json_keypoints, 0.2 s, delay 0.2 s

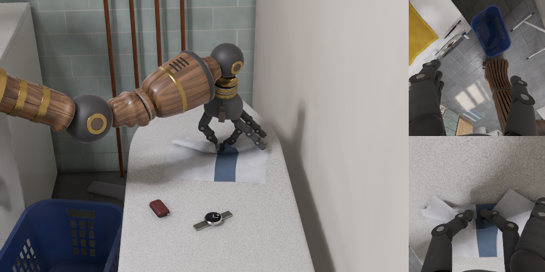R 691 -408 903, 6 13 -99, 60 -79 -6, 13, tips 0 -16 145, 23 103 129, 0 14 147, -23 103 129. L 436 370 1168, 0 0 -100, 0 -100 0, 126, tips 0 76 145, 23 -74 147, 0 -74 147, -23 -74 147. Camera -300 -1264 1755, 62 57 -54, 67 -74 -1
{"right": {"points": [683.3, -422.7, 1021.6, 681.0, -394.5, 903.8, 700.8, -420.5, 901.8], "thumb": [0.0, -16.0, 144.9], "index": [23.0, 102.8, 129.1], "middle": [0.0, 14.4, 146.7], "ring": [-23.0, 102.5, 129.0]}, "left": {"points": [435.7, 369.9, 1288.3, 435.6, 296.8, 1168.3, 435.6, 442.9, 1168.3], "thumb": [0.0, 75.7, 144.9], "index": [23.0, -74.1, 146.5], "middle": [0.0, -74.1, 146.5], "ring": [-23.0, -74.1, 146.5]}}

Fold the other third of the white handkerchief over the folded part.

{"right": {"points": [674.5, -436.3, 1023.3, 668.3, -404.3, 906.6, 688.1, -430.4, 903.1], "thumb": [0.0, -16.1, 144.8], "index": [23.0, 102.2, 129.2], "middle": [0.0, 14.6, 146.7], "ring": [-23.0, 102.6, 129.3]}, "left": {"points": [435.2, 369.8, 1288.5, 435.1, 296.8, 1168.4, 435.1, 442.9, 1168.5]}}
